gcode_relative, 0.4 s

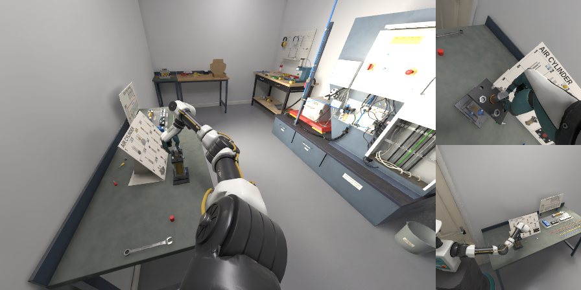R 412 -616 1038, 1 0 -100, 73 69 1, 7, tips 16 30 125, 16 59 126, 6 45 70, -10 42 62, -21 40 57. Base. Head -74 35. Camera 22 -92 1510, 21 -79 -58, -96 -27 1

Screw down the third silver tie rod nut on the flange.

G91 G1 X-0.1 Y-0.3 Z-0.9 A0.0 B0.0 C0.0 S1.1
M100 (thumb) -13.0 6.2 0.3
M100 (index) 12.5 -5.5 -0.5
